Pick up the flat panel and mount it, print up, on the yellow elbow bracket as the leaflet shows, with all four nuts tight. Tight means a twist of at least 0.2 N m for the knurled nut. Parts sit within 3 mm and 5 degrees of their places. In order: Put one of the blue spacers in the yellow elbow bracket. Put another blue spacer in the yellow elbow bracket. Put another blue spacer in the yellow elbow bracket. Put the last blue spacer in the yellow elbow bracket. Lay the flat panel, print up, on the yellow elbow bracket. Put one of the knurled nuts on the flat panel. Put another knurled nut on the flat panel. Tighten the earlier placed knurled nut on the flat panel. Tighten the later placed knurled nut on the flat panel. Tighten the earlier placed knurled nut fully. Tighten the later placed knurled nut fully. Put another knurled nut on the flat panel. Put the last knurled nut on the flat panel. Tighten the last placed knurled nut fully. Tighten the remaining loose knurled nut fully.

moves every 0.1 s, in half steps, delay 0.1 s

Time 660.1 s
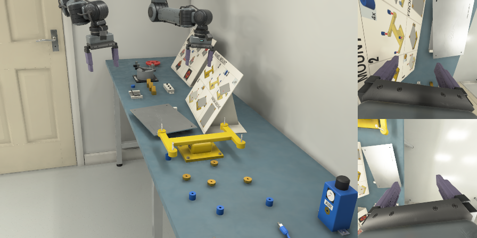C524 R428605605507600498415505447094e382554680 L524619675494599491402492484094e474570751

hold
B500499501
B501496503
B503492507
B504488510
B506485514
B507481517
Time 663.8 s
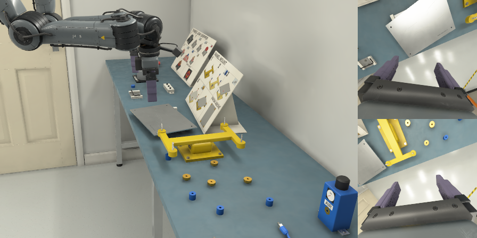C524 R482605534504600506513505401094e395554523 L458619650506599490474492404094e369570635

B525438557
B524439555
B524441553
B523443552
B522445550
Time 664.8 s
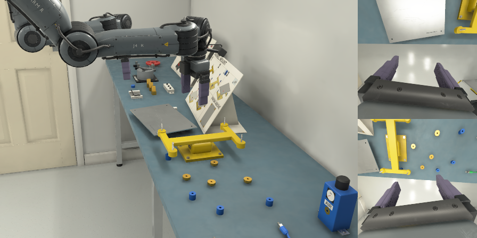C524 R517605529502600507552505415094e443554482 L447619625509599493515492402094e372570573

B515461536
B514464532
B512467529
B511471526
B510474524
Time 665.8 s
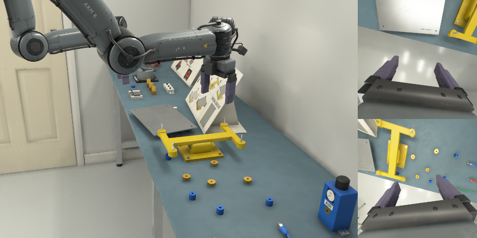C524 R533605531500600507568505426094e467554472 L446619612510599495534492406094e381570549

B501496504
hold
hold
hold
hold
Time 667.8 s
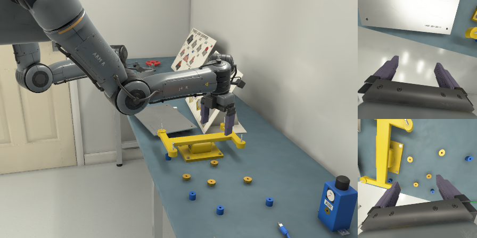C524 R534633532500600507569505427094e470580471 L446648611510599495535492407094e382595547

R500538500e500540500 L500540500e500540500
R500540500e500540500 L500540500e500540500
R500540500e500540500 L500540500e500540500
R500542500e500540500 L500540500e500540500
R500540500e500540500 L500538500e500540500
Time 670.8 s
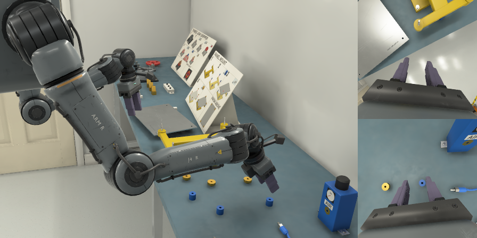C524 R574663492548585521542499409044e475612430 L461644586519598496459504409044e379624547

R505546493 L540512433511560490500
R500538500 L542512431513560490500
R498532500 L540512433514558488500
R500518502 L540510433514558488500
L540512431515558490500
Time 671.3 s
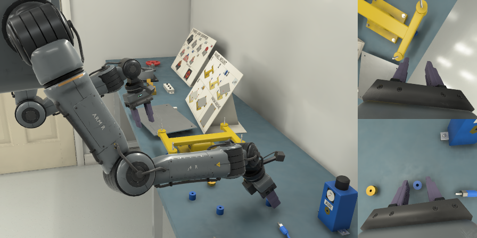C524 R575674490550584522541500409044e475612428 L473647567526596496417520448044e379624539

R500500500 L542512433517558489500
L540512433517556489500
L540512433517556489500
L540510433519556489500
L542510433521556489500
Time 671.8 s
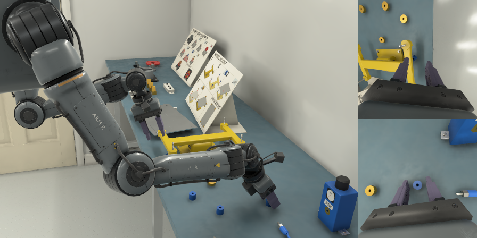C524 R575674490550584522541500409044e475612428 L484651548533594495406533504044e380623538

L540510433521556491500
L540510433521556491500
L540512433521556489500
L542512431521556489500
L540510433523556490500
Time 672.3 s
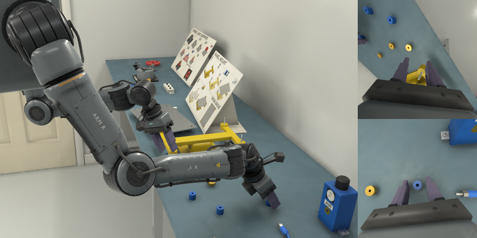C524 R575674490550584522541500409044e475612428 L497654527540592495430533563044e389623547

L540510433525556490500
L542510433525554490500e560482533
L542510433525554490500e567478528
L542510433525554490500
L542510431527554490500
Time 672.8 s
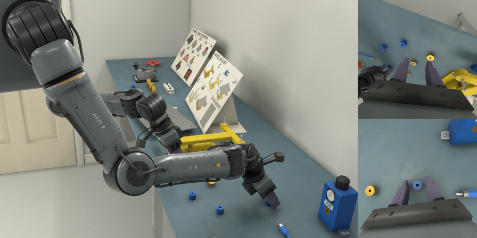C524 R576674490550584522541500409044e475612428 L507657510545589496472519594044e402619554

L538512433527552490500
L531532449519540491500
L521552464513528494500
L510554484508514497500
L503544495
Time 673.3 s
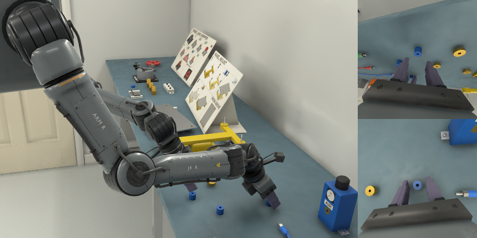C524 R575674490550584522541500409044e475612428 L516666496550587495510500599044e419611555

L500538500
L500530500
L500516500
hold
L500500500
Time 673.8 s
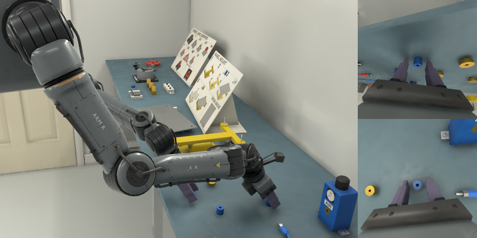C524 R575674490550584522541500409044e475612428 L516674496550587495511500599044e420610554

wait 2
R500500500500500500460 L500500500500500500460
R500500500500500500460 L500500500500500500460
R500500500500500500460 L500500500500500500460
hold
R500500500500500500467 L500500500500500500469
hold
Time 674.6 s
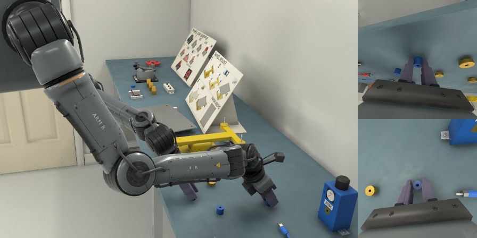C524 R575674490550584522541500409020e475612428 L516674495550587495510500599021e420610554

hold
hold
R500490502 L500490500
R499470504 L500470502
R494458527500496500500 L499446506
R483460563500490500500e503502530 L497422509
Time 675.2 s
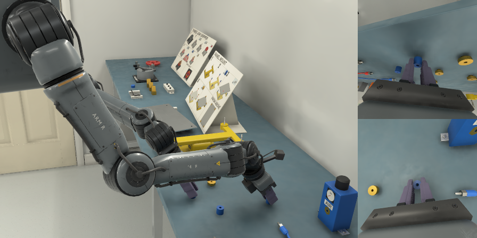C524 R575671491550584522541500409020e475612428 L516671496550587495510500599021e420611555

R475464591500486502500e505500544 L492412526500496502500
R473466599500486502500e510496549 L487414545500492502500
R475464599500486500500e512494551 L481426564500490502500
R473464599500486500500e512492553 L474446583500488502500
R473462599500484500500e514488554 L470468596500488500500
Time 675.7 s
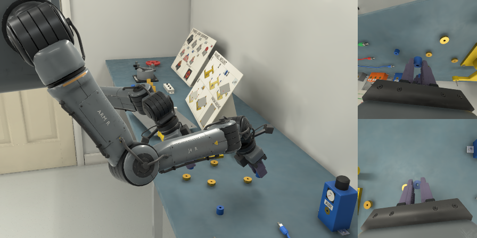C524 R569660514547584528551500414020e477611439 L513648505549587497506500600021e413614556

R473462601500484500500e515484556 L469486600502486500500
R473462599500486500500e513482559 L469496602502484502500
R473464599500486500500e513478561 L467500602500486502500
R474466595500486500500e511476559 L467502602500486500500
R475468589502486500500 L467502602500486500500
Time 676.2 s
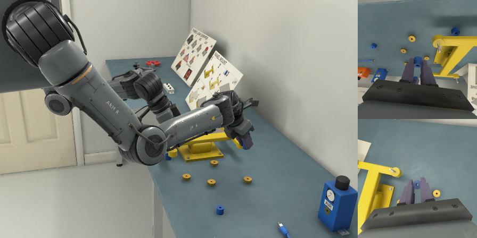C524 R562650542542584534563500422020e481607455 L504644533549587503493500600021e398620559

R482478567502490500500 L469502602500486500500
R490496538500494500500 L469502600500484500500
R494506515 L469500600502486500500
L469500600502486500500
L470500596500486500500
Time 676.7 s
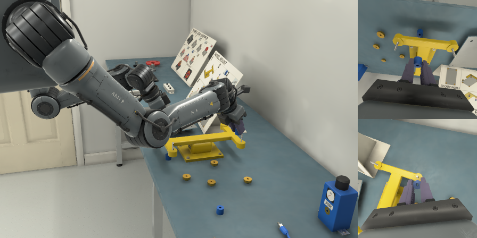C524 R557646557539584538569500428020e483602465 L494644564548587510478500598021e384623556

L473502587500488500500
L480504566502490500500e495500507
L488510540e491498524
L493512521
L499508504500498500500
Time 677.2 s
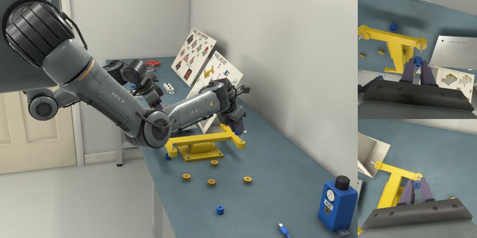C524 R557646558540584538569500428020e483602465 L488646582547587515470500595021e382623556

L500502498
hold
hold
hold
hold
hold
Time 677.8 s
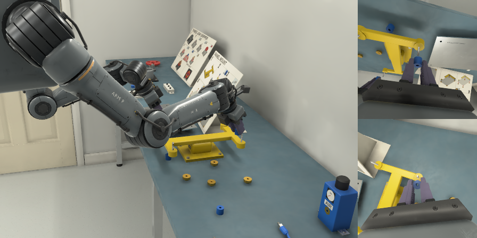C524 R557646557540584538569500428020e483602465 L488646582547587516469500595021e382623557

R502500502 L500502498
R507502505 L497504496
R507502509 L495506497
R507500507 L498508498
R507500507 L500510498
R509500507 L500510500
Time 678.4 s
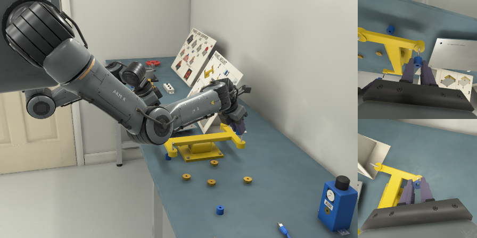C524 R559646559539584538569500428020e484600466 L488648582547587516469500595021e380623558

R509500507 L500510500
R509502507 L500510500
R509502507 L500510500
R507500507 L500510498
R505502505 L500510500
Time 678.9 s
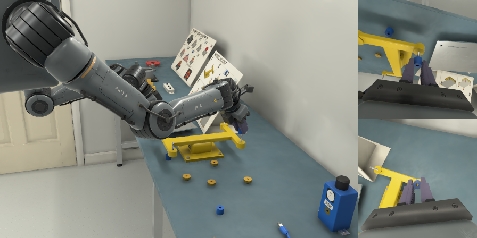C524 R561647561539584538569500428020e486597469 L488650582547587516469500595021e378622562

R505506503 L500510500
R502510502 L500510498
R500510500 L500510500
R500512498 L500512500
R500512498 L500510500
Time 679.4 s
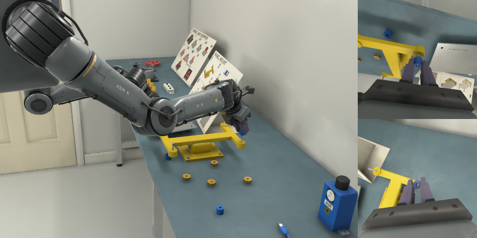C524 R562649562540584538569500428020e486596470 L488654582547587516469500595021e376622566

R500510500 L500508500
R500510500 L500510500
R500510500 L500508500
R500510500
R500510500
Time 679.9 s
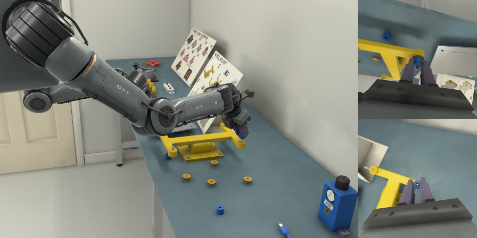C524 R562652561539584538569500428020e486596470 L488656582547587516469500595021e375621568

R500510500
R500512500
R500512500
R500510500
R500510500
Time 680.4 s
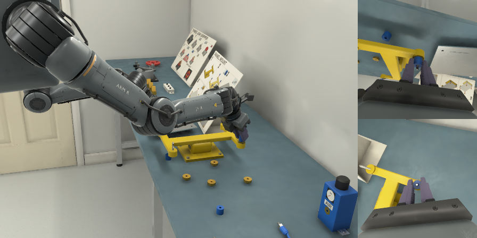C524 R562655561539584538569500428020e486596470 L488656582547587516469500595021e375621567

R500508500
hold
hold
R500502500500500500513 L500502500498500500512
hold
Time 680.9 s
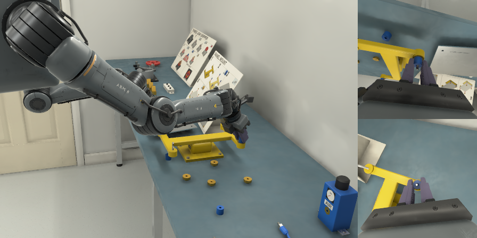C524 R562656561540584538569500428020e486596471 L488656582547587515469500595021e375621567

hold
hold
L500500500
hold
R500488500 L500488500
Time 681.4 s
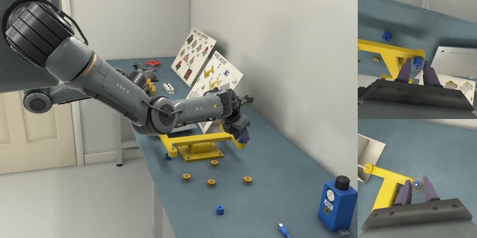C524 R562656561540584538569500428033e486596471 L488656582547587515469500595033e375621567

R500470500e495506497 L500468500
R495466481500504500511 L501462496508512499511
R482478446498510502500 L500474490518532499500
R471496417497516505500 L496488486528546498500
R469508404499520504500 L497498482532552497500
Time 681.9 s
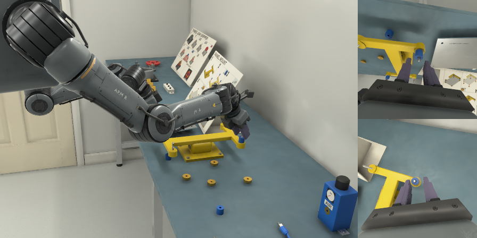C524 R560650556541584536566500425033e484601465 L488650581549586515481494598033e377622564

R469514400499522504500 L495504483534552499500
R470516395498522502500e450546427 L497506480536552499500
R470516397498522502500 L497508482536552499500
R466516398499522504500 L495506483536552499500
R468514398498522502500 L497504482538552496500
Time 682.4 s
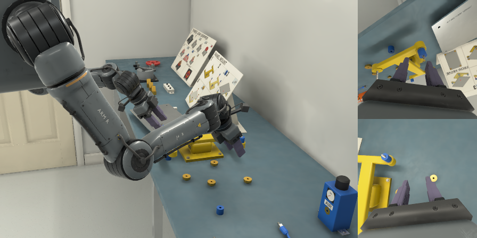C524 R551653525544586526548501412044e469616440 L487650575559579516533458585044e370608595

R468516396498522502500 L497506482540550496500
R468516396498522502500 L495506483542548498500
R468514398498522500500 L495504483542546498500
R468514398498522500500 L497504482542546498500
R468514398498522500500e445500431 L497504482544546499500
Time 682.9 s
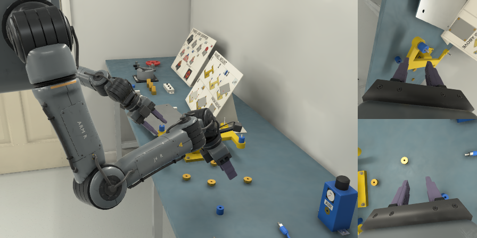C524 R542657497548587515529501404044e455619419 L486652570568571515562432539044e371597608

R472526411498518500500e456494436 L497504482546544497500
R480548436498512500500 L497504482548544497500
R490556463500508500500 L497504482548542499500
R498550486500504500500 L498504484548540499500
R498542498 L498506484550540496500
